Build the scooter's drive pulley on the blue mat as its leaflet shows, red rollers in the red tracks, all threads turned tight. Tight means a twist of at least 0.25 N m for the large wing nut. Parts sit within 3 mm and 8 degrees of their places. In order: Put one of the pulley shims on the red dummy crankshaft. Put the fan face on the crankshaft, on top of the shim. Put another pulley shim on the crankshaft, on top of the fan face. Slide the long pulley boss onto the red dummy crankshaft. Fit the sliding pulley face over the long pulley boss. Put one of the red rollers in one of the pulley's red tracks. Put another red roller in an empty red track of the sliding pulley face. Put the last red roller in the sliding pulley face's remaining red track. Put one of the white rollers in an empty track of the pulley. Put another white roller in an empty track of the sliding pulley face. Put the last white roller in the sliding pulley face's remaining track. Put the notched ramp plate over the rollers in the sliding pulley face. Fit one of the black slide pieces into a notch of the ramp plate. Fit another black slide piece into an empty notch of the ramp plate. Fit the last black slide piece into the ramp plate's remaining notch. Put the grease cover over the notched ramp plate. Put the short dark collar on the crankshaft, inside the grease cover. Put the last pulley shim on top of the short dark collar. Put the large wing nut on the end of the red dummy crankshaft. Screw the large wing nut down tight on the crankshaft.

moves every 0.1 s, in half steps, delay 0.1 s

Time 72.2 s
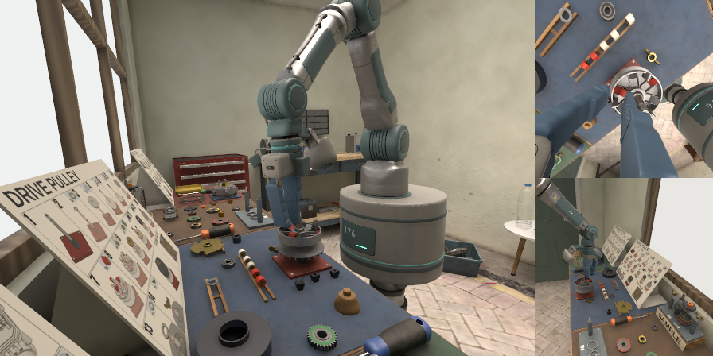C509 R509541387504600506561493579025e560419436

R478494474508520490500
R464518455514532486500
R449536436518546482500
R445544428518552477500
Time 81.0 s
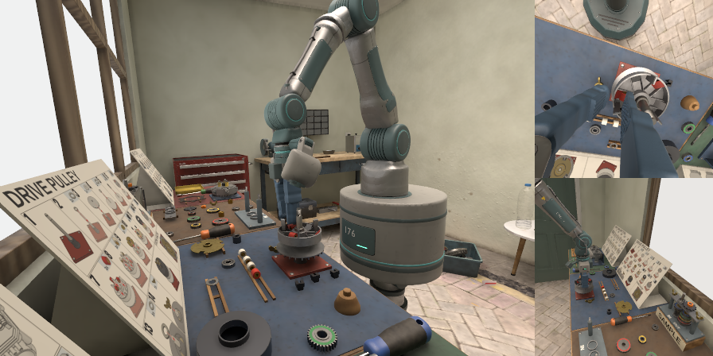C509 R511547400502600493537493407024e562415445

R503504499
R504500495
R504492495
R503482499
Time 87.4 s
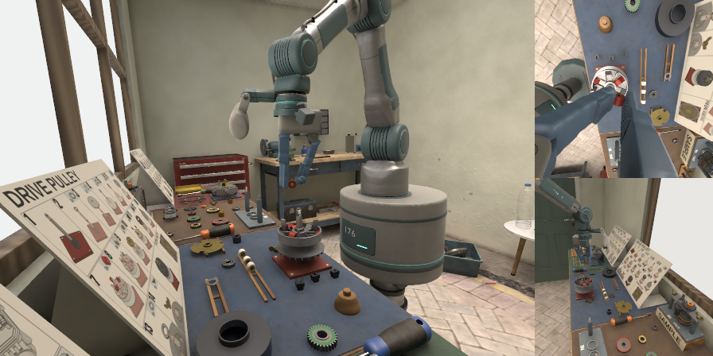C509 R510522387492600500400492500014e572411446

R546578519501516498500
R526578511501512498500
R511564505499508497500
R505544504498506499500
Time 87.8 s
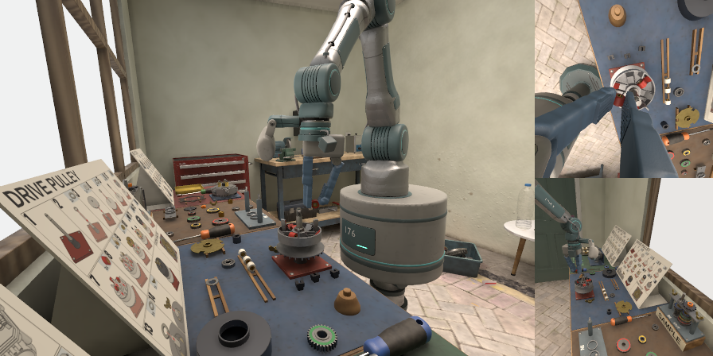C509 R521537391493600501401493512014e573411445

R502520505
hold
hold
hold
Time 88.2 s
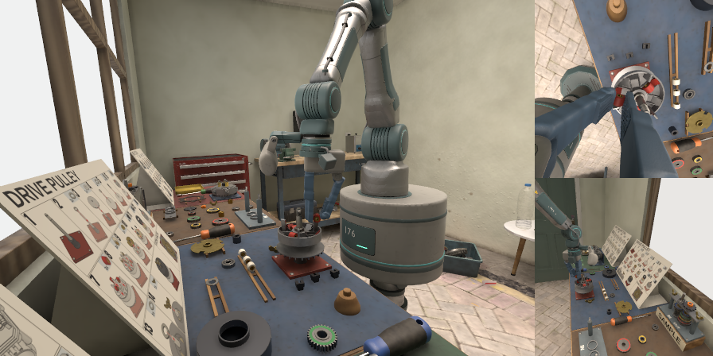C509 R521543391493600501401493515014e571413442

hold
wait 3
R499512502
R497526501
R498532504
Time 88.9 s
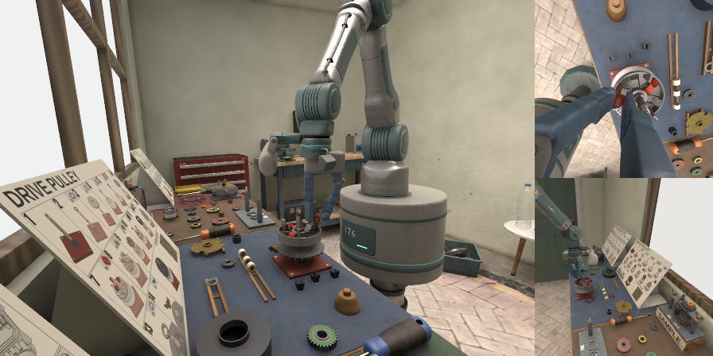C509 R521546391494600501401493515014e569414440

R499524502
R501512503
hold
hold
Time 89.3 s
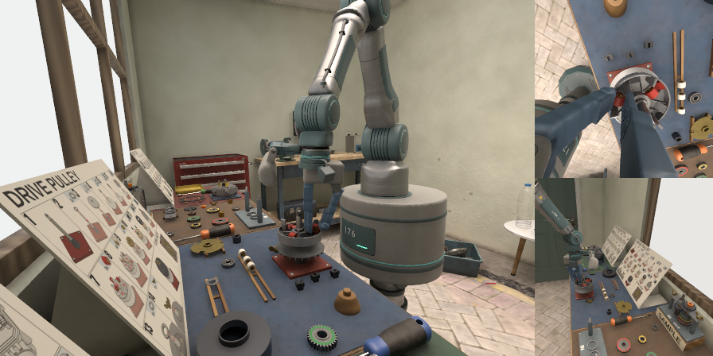C509 R521549391493600501401493515014e568415439

R501498503500500500510
hold
hold
hold
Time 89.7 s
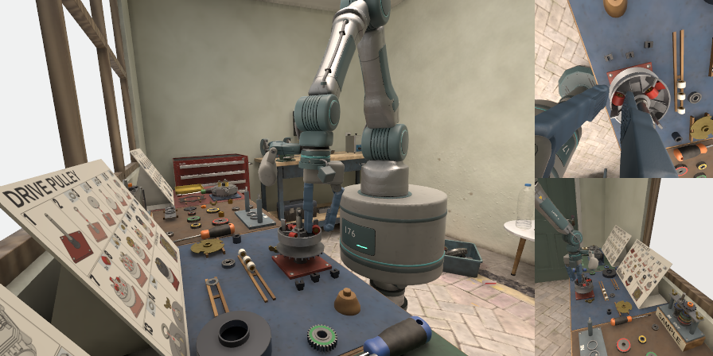C509 R521549391493600501401493515025e568415439

R501496503
R501490503
R501484503
R504480502
R506482502
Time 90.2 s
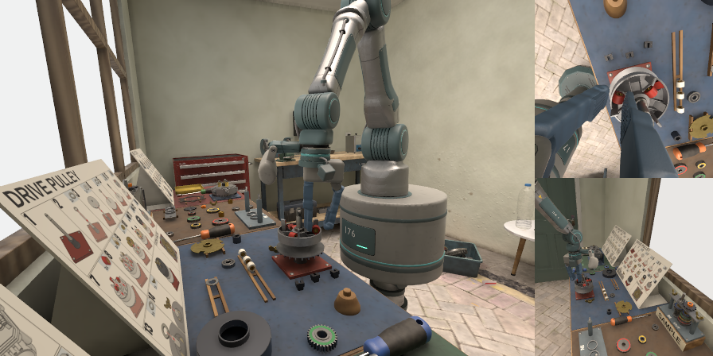C509 R521548391493600501401493515025e568414439

R506494502
R506506502
R504512502
R502510501
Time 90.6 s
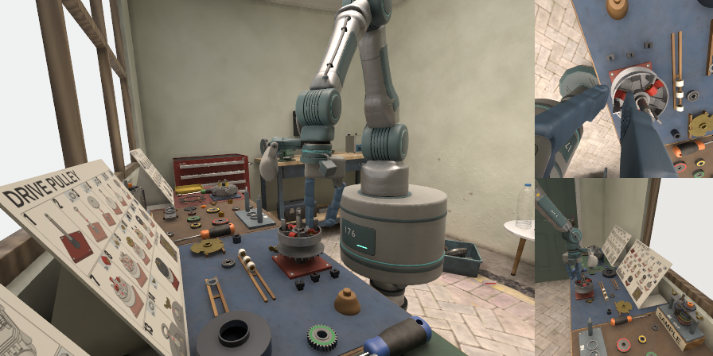C509 R522547391493600501401493515025e569414440

R497506503
R494500504
R494492504
R497482503
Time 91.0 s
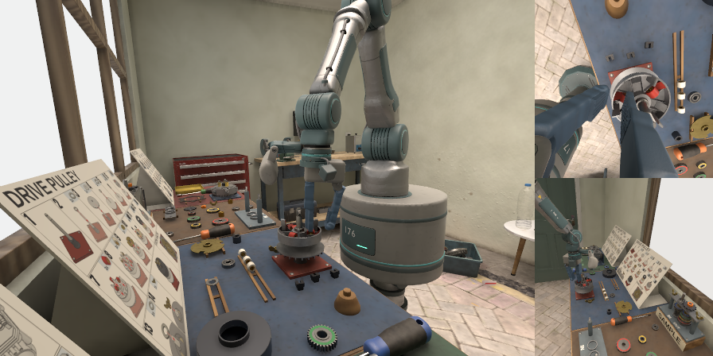C509 R521548391493600501401493515025e568414439

R501460503
R502438501500498500500
R502408501500494500500
R497388501500490500500
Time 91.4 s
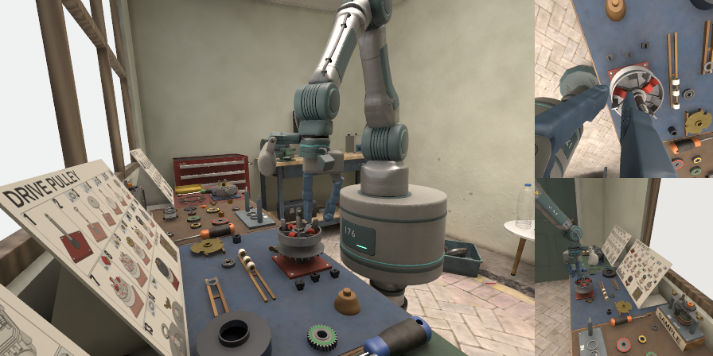C509 R521539391493600501401493514025e573411445

R487382501500486500500
R470394499500484500500
R445418497500484500500
R422446496500482500500
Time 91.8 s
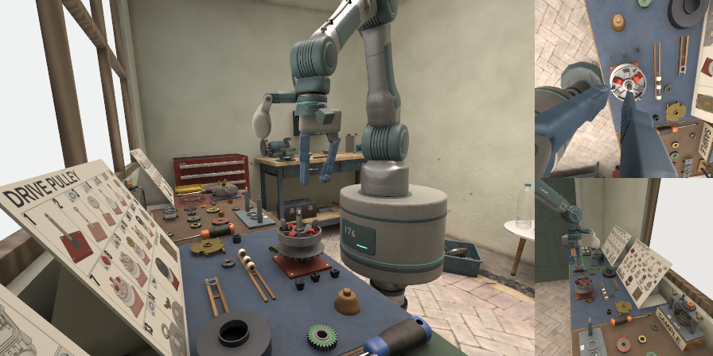C509 R518519391493600500400493505025e578408452

R396478494501480498500
R384506493502478501500
R385536496502478501500
R400558496499478502500
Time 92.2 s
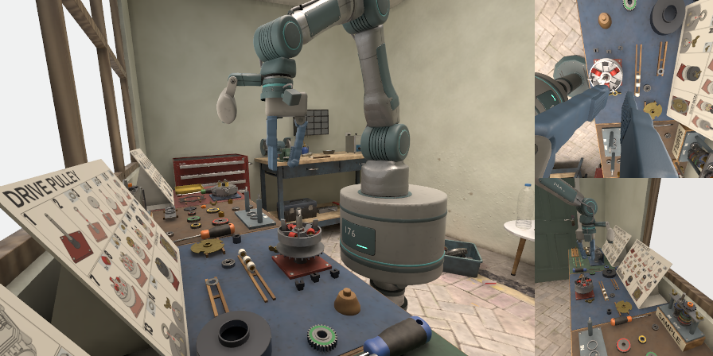C509 R496514389494600500401494490024e564414445

R423584499499478502500
R449604498499478502500
R476618501499480502500
R493620501499482502500
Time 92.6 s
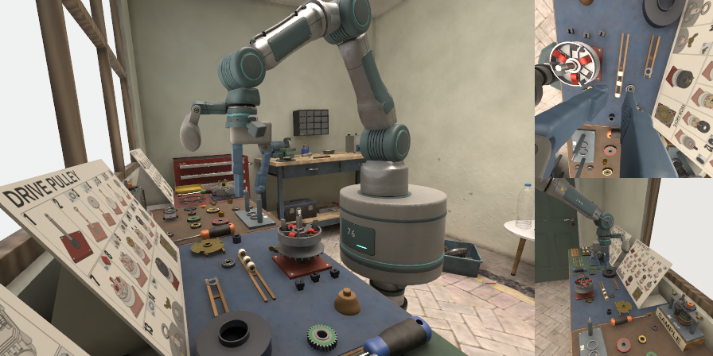C509 R482529388494600499403494476025e553421440

R501606503498486504500
R504588502497488501500
R504562502497492501500
R501542503
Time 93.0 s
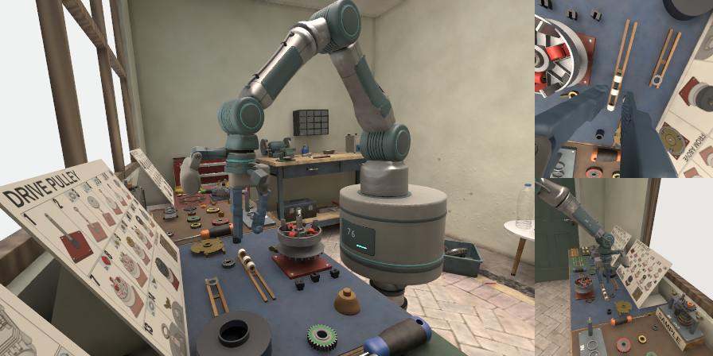C509 R481551388494600498406494466025e545428434

R501520503499498502500
hold
hold
hold
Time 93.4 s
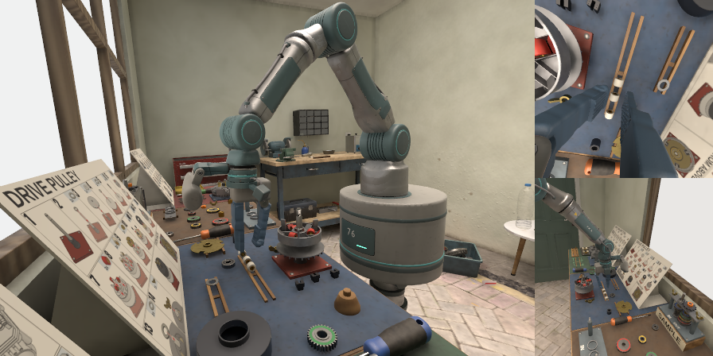C509 R481557388494600497407493464025e543430433

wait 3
R506516490
R510534480
R510544480
R506538490
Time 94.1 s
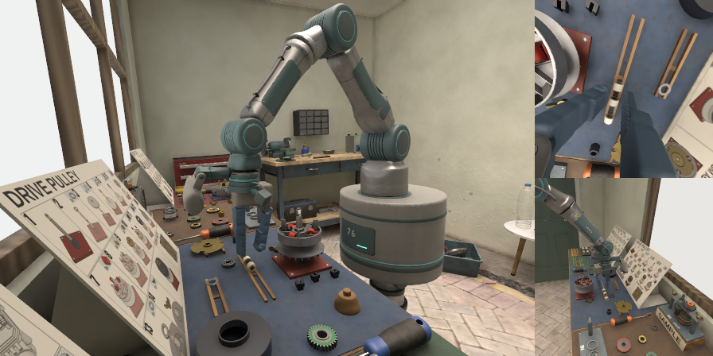C509 R482562385494600498407493464025e541433429

R507530499
R506520502
R503510503
hold
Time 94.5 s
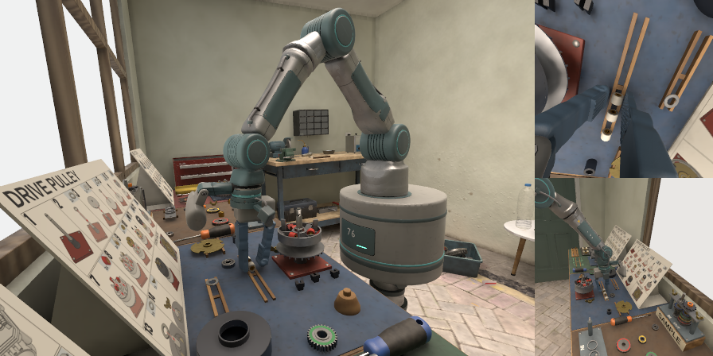C509 R483568385494600498407493464025e540436428

hold
hold
R501496503500500500486
hold
hold
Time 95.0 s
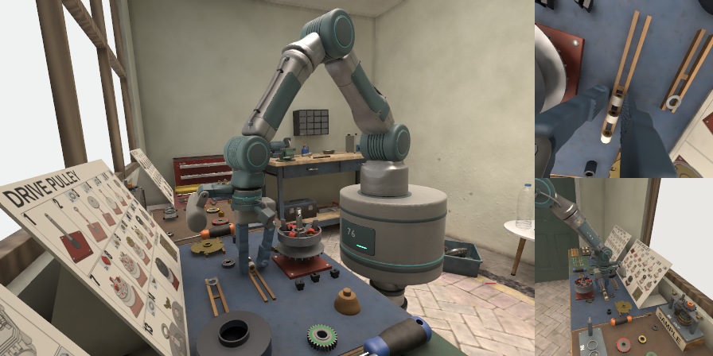C509 R483568385494600498407493464024e540436428

hold
hold
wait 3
R502476501
R500450500
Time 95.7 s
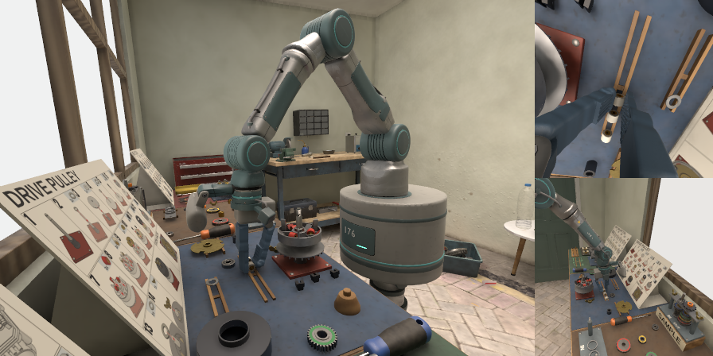C509 R483568385494600498407493464014e540436428

R502416501
R501394503
R501376503
R504374502
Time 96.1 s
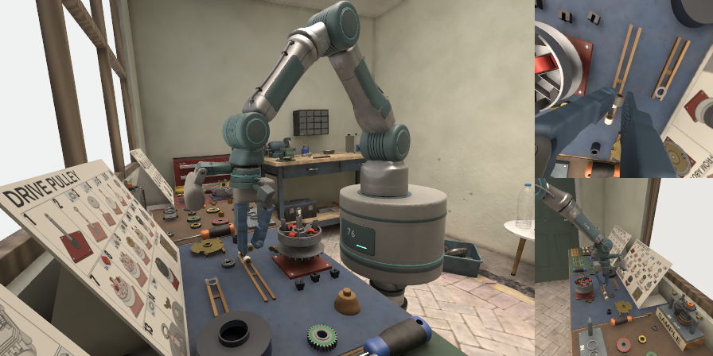C509 R483554385493600497407493464014e546429432

R518384508501498498500
R535402514500494500500
R559428524500480500500
R580454531500466500500
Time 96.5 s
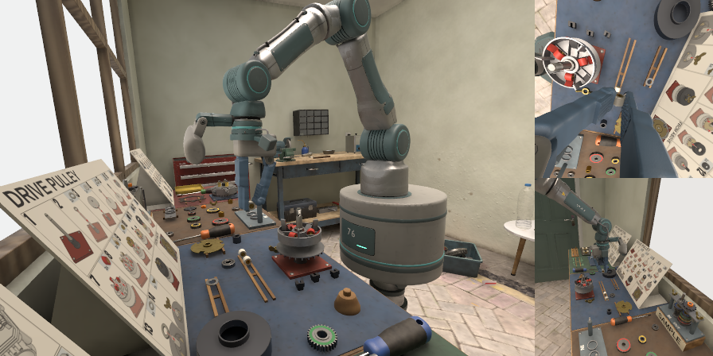C509 R486531386493600497408493462014e556419440

R599484538501450498500
R611506541501442498500
R604528541501446498500
R588544534501458498500
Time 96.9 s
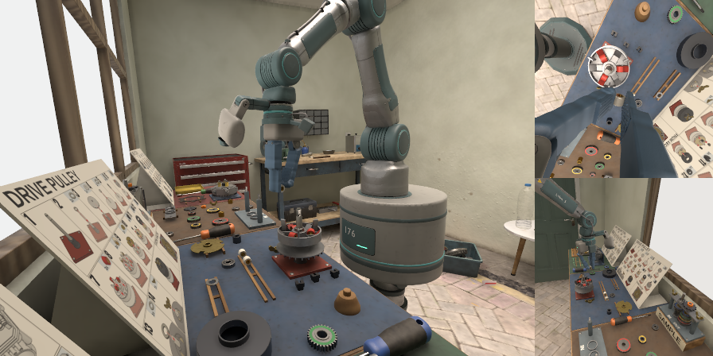C509 R505526393494600495424492435014e570411449

R559560524501476498500
R535568514
R517558507
R507538503
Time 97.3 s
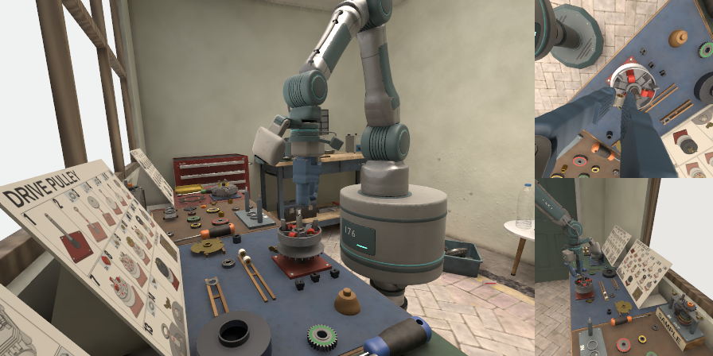C509 R518537398495600495438493422014e573410450

R503516503
hold
R501498503
hold
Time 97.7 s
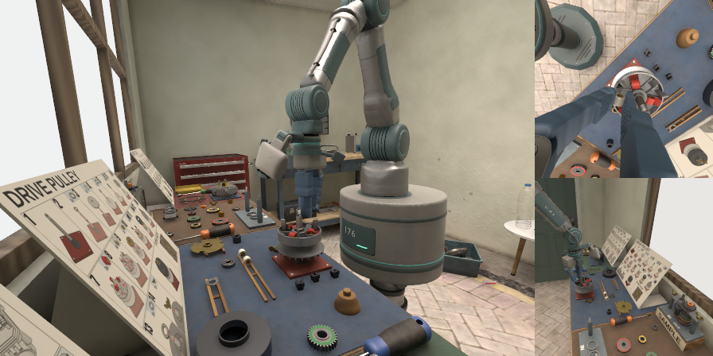C509 R519543398495600495438493422014e571411447

hold
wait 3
R499512502
R497526501
R497532501
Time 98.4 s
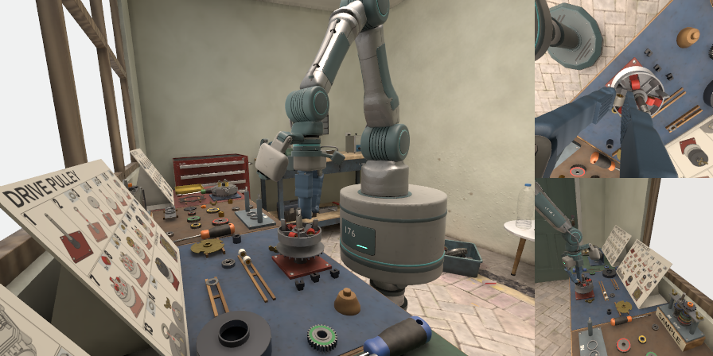C509 R518546398495600495438493422014e569412446

R500524500
R502512501
hold
hold
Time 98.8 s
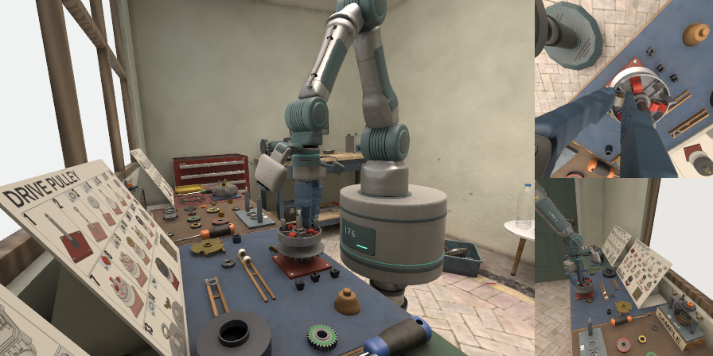C509 R518549398495600495438493422014e567413444

R499498502500500500510
hold
hold
hold
R502496501
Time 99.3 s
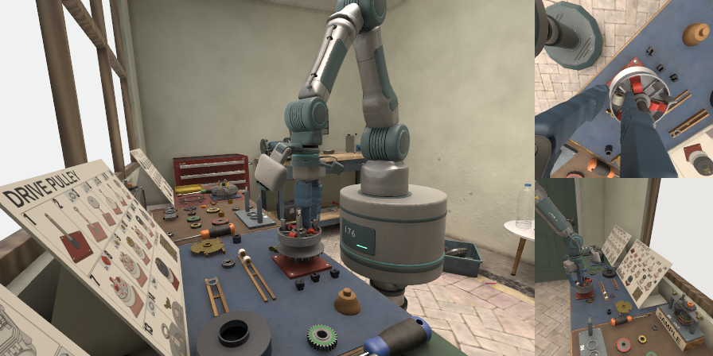C509 R518549398495600495438493422025e567413444

R502490501
R501484503
R502480505
R504480506
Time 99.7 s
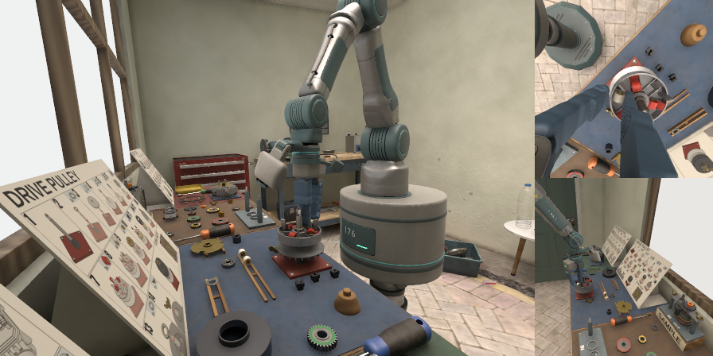C509 R518547398495600495438493422025e568413445

R504492506
R505506504
R503514503
R502512501
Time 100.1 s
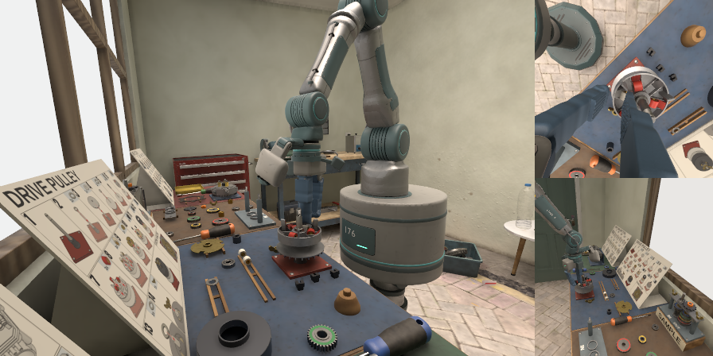C509 R518547399495600495438493422025e568412445

R498506499
R497500497
R497490497
R500480500
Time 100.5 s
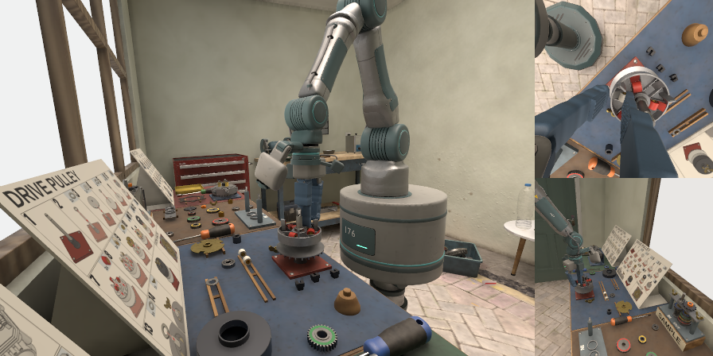C509 R518548398495600495438493422025e567413445

R501460503
R501438503
R499408502498504499500
R497388503500510500500
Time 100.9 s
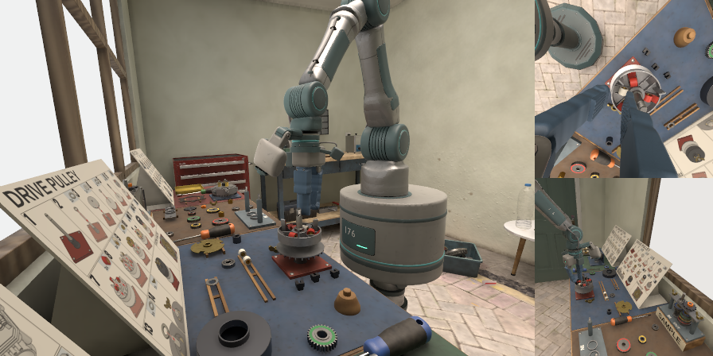C509 R518539398495600495438493422025e571411448

R481382505500514500500
R464394509501516498500
R436420513501518498500
R413448516500520500500
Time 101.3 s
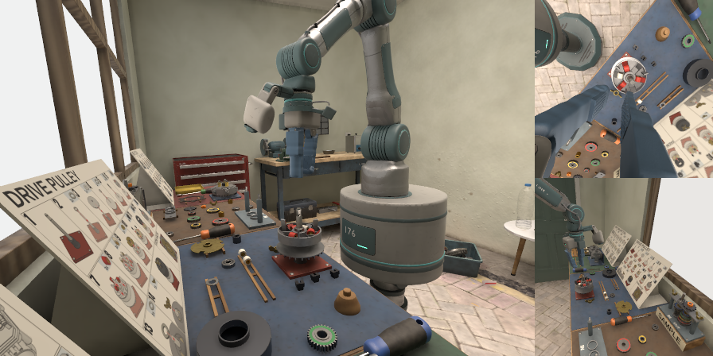C509 R513517399495600495431493428025e579407456

R391480522500522500500
R380506524500522500500
R382534525502524501500
R394556521501524503500
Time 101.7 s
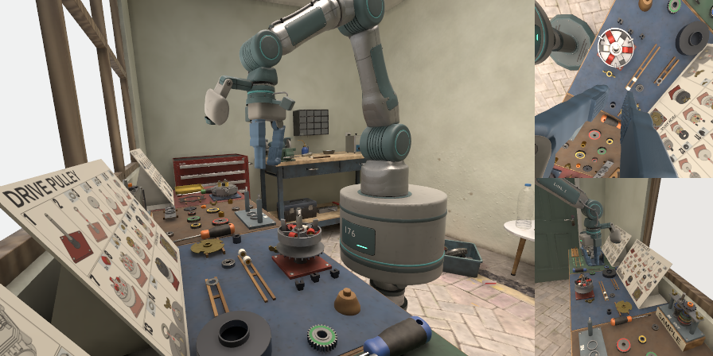C509 R491514403495600495421494440025e569410454

R419584519501522503500
R443604513501522503500
R468618509501522503500
R488620504499520502500
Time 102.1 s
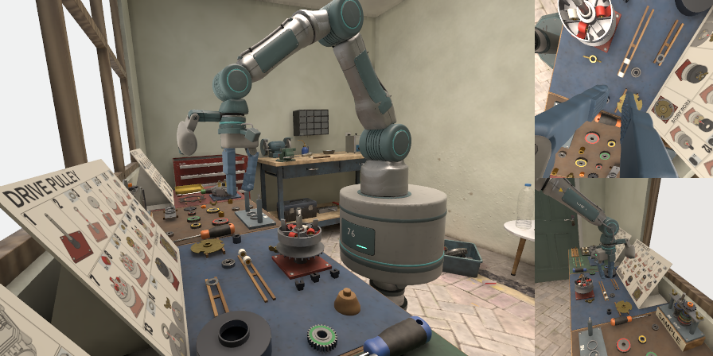C509 R475532406495600497412494453024e552418448

R501608503499516502500
R504590502499512502500
R504564500
R503542499499504502500
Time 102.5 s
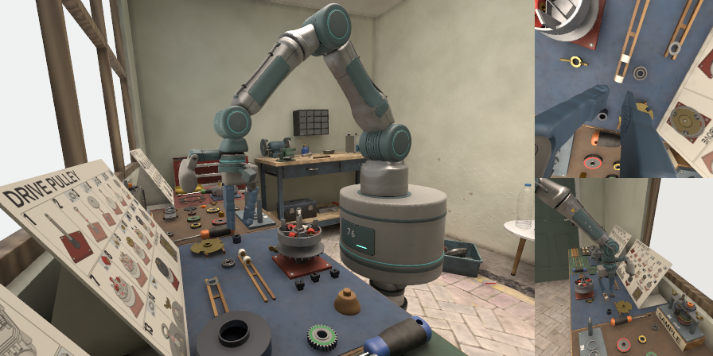C509 R474553406494600497407494463024e542426443

R502520501
hold
hold
hold
hold
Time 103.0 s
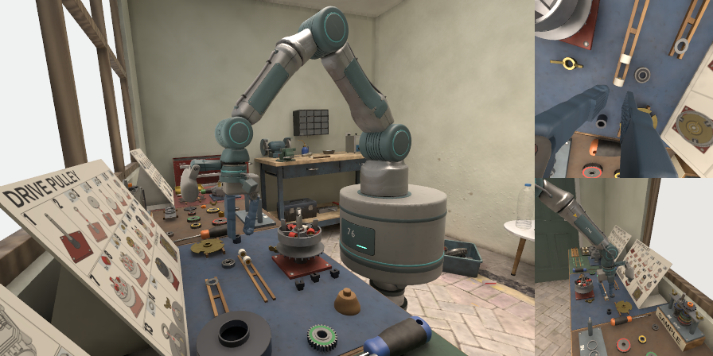C509 R474557406494600497407493464025e540428442

R502498501
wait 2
R506516490
R511534479
R513544479
R507538488
R507530499
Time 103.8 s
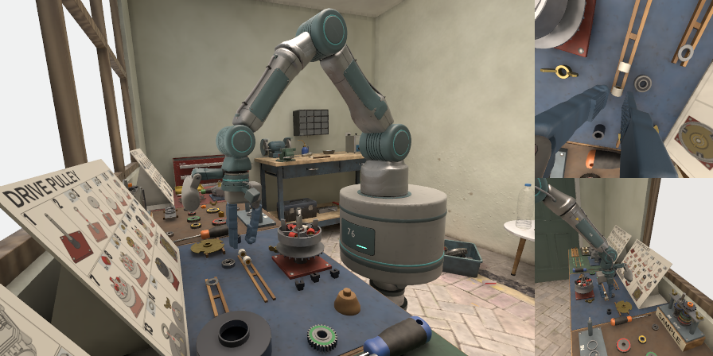C509 R476563403494600497407493464024e538431438

R504520502
R504510502
hold
R502498501
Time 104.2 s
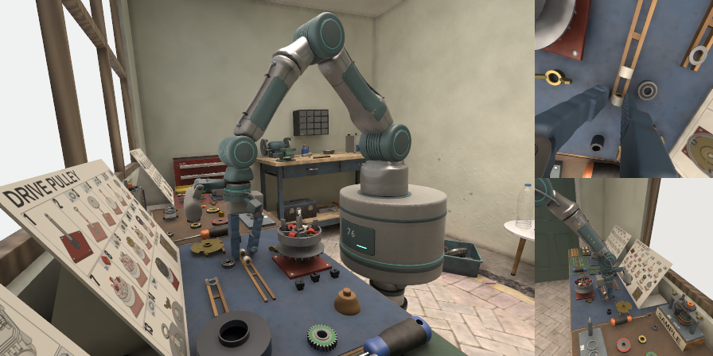C509 R476568402494600497407493464025e536434437

hold
hold
R502498501500500500486
hold
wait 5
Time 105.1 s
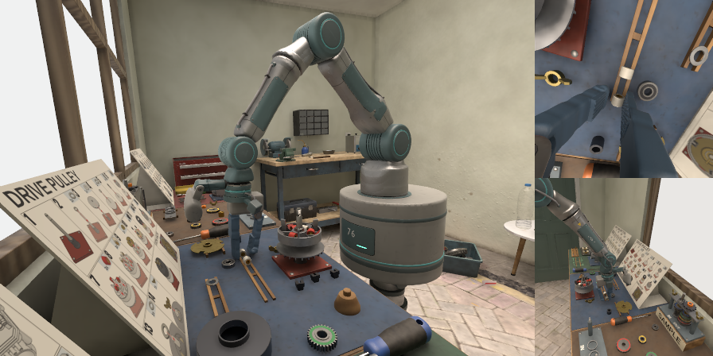C509 R476568402494600497407493464018e536434437

hold
hold
hold
R499474502
R502452501500496500500
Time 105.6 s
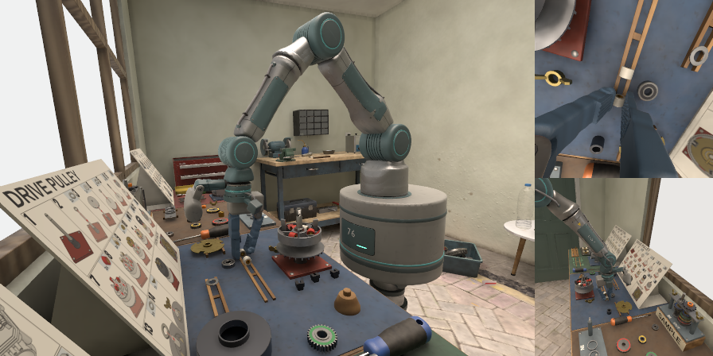C509 R476568402494600497407493464015e536434437

R504432500499468502500
R510432497500438500500
R517438496500418500500
R522448494501410498500
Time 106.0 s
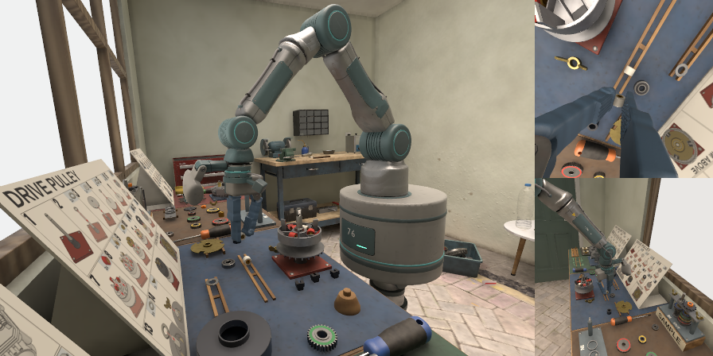C509 R477555402494600496421493439015e541428440

R529456492498408499500
R534464490499408497500
R539472490498408499500
R539476488498408499500
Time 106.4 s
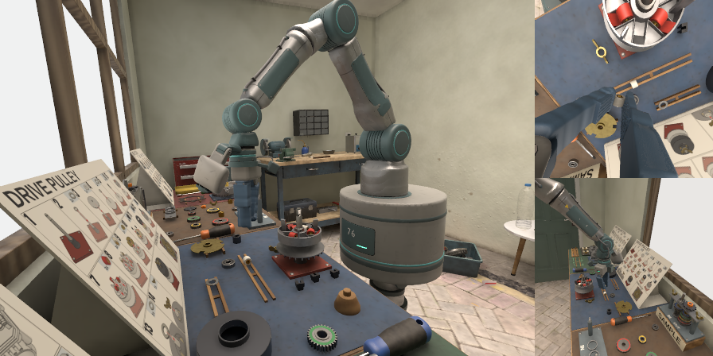C509 R484547400498600493482493402015e548422443

R541480489498408499500
R543482490501408498500
R544484488501408498500
R544484488501408498500
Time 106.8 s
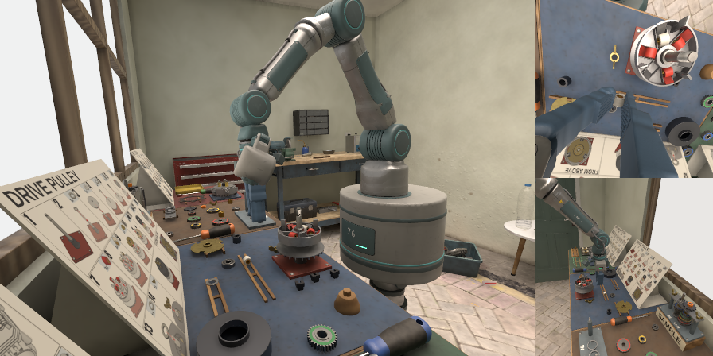C509 R491544398502600494538493408015e552420443

R546484489498408499500
R548482487498410499500
R550486488501416498500
R546490489501424498500
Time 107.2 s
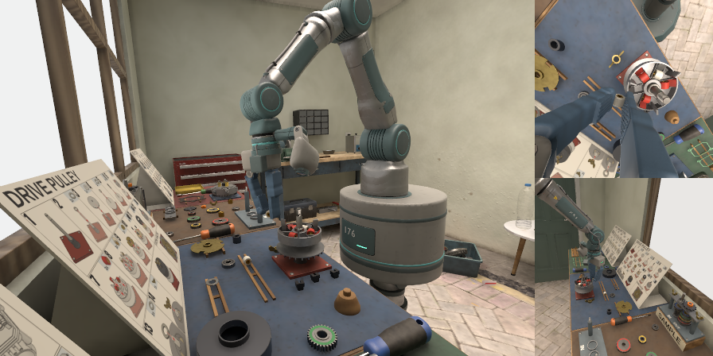C509 R501541395505600496586493449015e556418443

R531504493501440498500
R518516499498458499500
R508514501498478499500
R504504502
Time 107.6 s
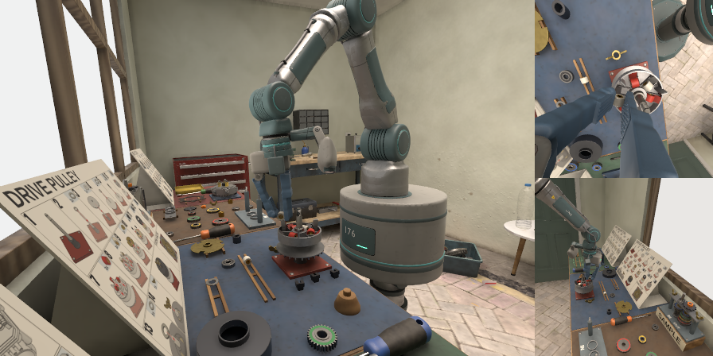C509 R506543394507600499599493485015e558418441

hold
hold
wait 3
R502512501
R502528501
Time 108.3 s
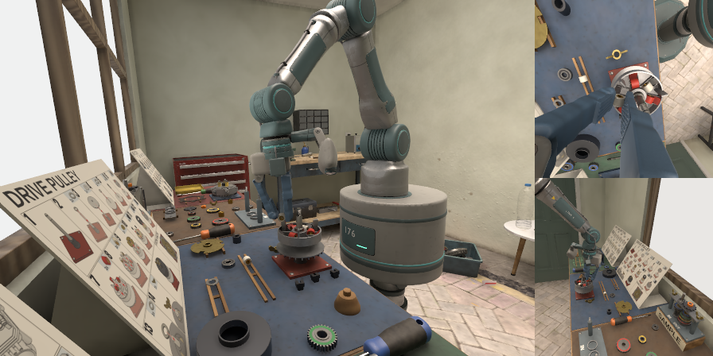C509 R506543393507600499599493486015e558418441

R502532501
R501524503
R503512503
hold
